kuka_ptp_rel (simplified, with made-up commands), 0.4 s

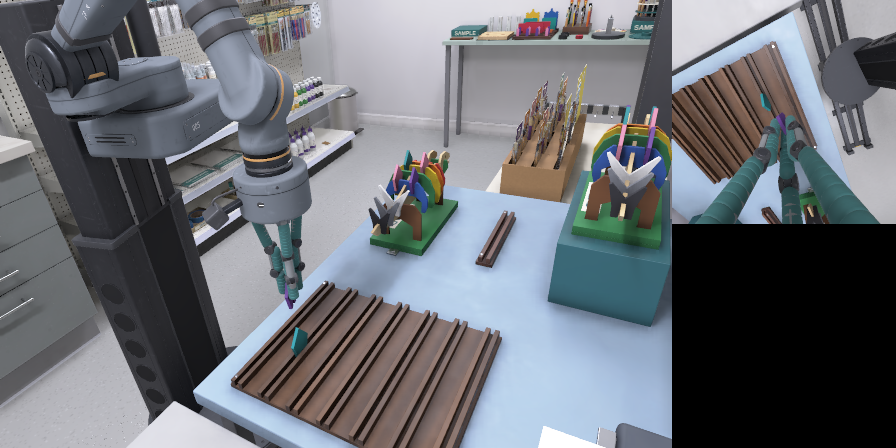R joints 91 -78 48 107 -8 29 -116, 417 -243 910, 1 0 -100, -100 -10 -1, 11. Torso joints 857. Base. Camera 696 -759 1342, -31 81 -49, 95 30 -9

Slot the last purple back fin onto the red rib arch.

PTP_REL {A1 -5.31, A2 -8.18, A3 -5.42, A4 0.21, A5 -1.25, A6 5.81, A7 15.33}
GRIP(0.0)
